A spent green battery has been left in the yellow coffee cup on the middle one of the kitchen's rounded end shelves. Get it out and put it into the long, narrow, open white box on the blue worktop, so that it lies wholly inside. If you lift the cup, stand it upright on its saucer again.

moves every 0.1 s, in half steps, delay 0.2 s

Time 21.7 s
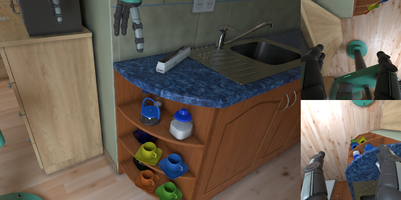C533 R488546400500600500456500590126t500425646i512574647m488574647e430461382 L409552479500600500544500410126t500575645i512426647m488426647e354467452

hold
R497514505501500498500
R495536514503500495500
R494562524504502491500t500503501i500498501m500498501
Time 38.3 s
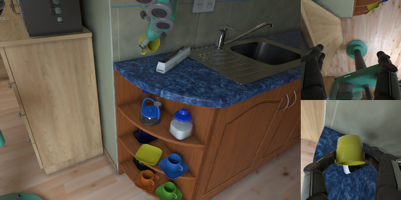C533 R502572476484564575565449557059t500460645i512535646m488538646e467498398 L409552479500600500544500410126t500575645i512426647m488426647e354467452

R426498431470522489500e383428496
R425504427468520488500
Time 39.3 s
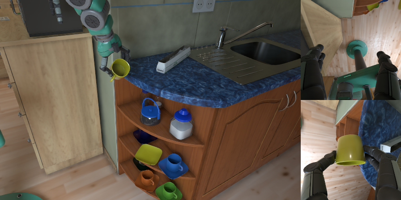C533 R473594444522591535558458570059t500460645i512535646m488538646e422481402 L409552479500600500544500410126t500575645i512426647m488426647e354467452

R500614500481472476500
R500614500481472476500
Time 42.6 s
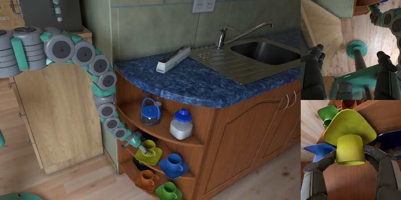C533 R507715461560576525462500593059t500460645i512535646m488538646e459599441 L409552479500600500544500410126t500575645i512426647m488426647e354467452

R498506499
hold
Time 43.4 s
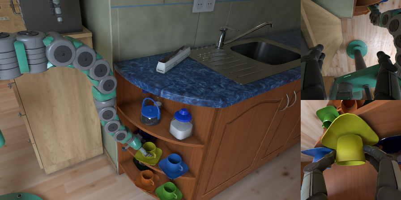C533 R507719461561576525462500593062t500459645i512536647m488539646e458603441 L409552479500600500544500410126t500575645i512426647m488426647e354467452

Rt500498500i500502500m500502500
Rt500495500i500507500m500505500
Rt500494500i500508500m500505500
Rt500497500
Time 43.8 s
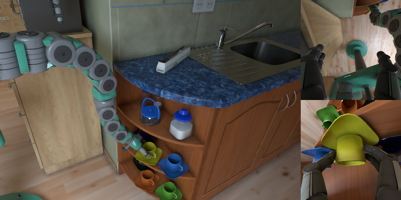C533 R507719461561576525462500593068t500456645i512539647m488542646e458603441 L409552479500600500544500410126t500575645i512426647m488426647e354467452

Ri500503500
R498498501t500499500i500503500m500503500
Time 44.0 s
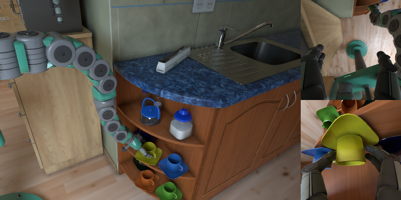C533 R507719461561576525462500593075t500452645i512544647m488545646e458603441 L409552479500600500544500410126t500575645i512426647m488426647e354467452

R486484495t500496500i500505500m500505500
R472466489t500498500i500503500m500502500
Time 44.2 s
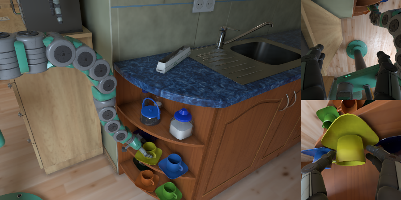C533 R507719461561576525462500593076t500452645i512545647m488545646e458603441 L409552479500600500544500410126t500575645i512426647m488426647e354467452

R458450482t500494500i500507500m500506500
R447440481t500498500i500502500m500502500
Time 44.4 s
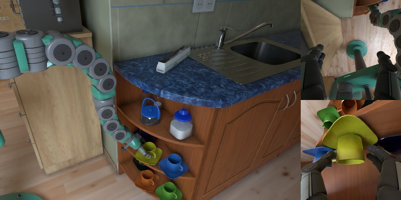C533 R504716460560576525462500593081t500450645i512548647m488549647e457600441 L409552479500600500544500410126t500575645i512426647m488426647e354467452

R431438473t500494500i500506500m500506500
R426434472t500499500i500501500m500501500
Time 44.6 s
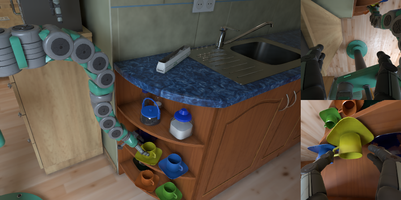C533 R499710458560576525462500592087t500447645i512551647m488551647e456594441 L409552479500600500544500410126t500575645i512426647m488426647e354467452

R422438469t500495500i500505500m500506500
R428442471t500499500i500501500m500501500
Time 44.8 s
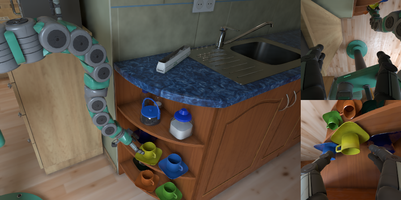C533 R491703455560576525462500592090t500445645i512553647m488553647e452587441 L409552479500600500544500410126t500575645i512426647m488426647e354467452

R442456476t500496500i500504500m500505500e476458494
R463468485t500497500i500503500m500503500
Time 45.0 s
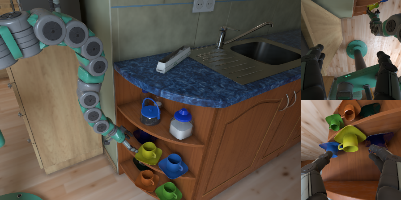C533 R484697451560576525462500592094t500444645i512555647m488555647e449581441 L409552479500600500544500410126t500575645i512426647m488426647e354467452

R479484491
R493494498
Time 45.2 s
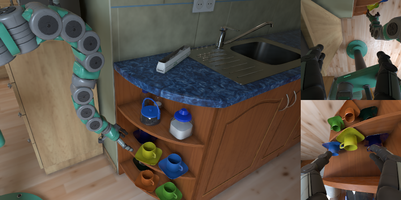C533 R479693450560576525462500592097t500442645i512556647m488557647e447578440 L409552479500600500544500410126t500575645i512426647m488426647e354467452

hold
hold
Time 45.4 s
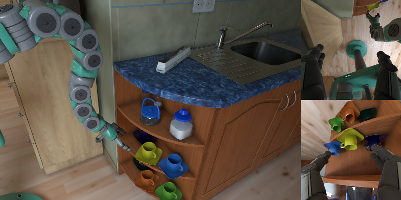C533 R478692449560576525462500593099t500441645i512557647m488558647e446578440 L409552479500600500544500410126t500575645i512426647m488426647e354467452

hold
hold
